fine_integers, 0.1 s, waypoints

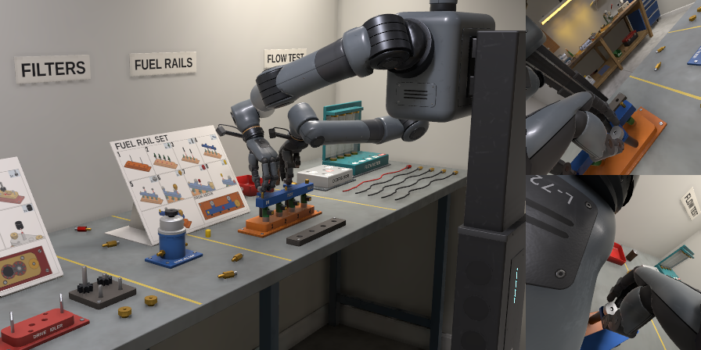R 528 -50 124, 1 0 -100, 75 -67 0, 22, tips 16 26 123, 25 65 125, 6 64 125, -14 43 56. L 528 79 124, 0 -1 -100, 96 -26 0, 22, tips 16 -27 124, 25 -67 125, 6 -64 125, -13 -42 57. Base. Camera -552 1517 544, 59 -78 -21, -80 -60 0
52848,-5029,12362,28651,12849,95,2206,1634,2584,12340,2512,6467,12459,560,6414,12480,-1354,4266,5635,52827,7876,12407,24928,19002,-148,2195,1565,-2693,12378,2529,-6655,12490,560,-6420,12516,-1343,-4158,5694,0,0,0

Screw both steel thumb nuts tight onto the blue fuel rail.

52847,-4920,12300,28569,12923,18,2864,1634,2337,12341,2512,6825,12462,560,6763,12484,-1344,4270,5626,52886,7956,12336,24762,19235,-89,3089,1565,-2345,12380,2530,-7068,12491,560,-7088,12472,-1343,-4108,6044,-2,0,4
